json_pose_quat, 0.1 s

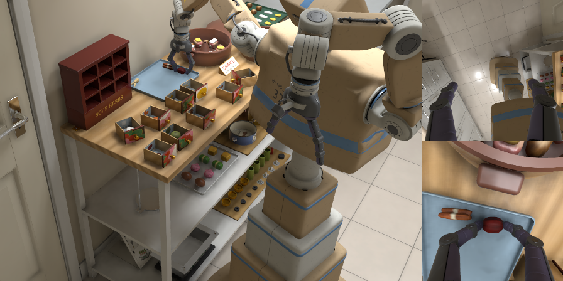R -76 -734 21, 0 0 -100, -43 90 0, 34, tips 0 -25 147, 0 26 147. L 364 187 418, 0 0 -100, 0 -100 0, 126, tips 0 75 146, 0 -74 147. Base. Camera 1153 721 1158, -55 -56 -62, -73 68 4
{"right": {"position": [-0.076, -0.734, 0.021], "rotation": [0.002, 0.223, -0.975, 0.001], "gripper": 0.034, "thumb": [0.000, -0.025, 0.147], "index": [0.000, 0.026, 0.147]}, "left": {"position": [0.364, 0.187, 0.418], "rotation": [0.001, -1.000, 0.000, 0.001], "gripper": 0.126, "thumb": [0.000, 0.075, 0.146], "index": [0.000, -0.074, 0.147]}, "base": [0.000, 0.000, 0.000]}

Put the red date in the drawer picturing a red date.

{"right": {"gripper": 0.017, "thumb": [0.000, -0.018, 0.144], "index": [0.000, 0.014, 0.143]}}
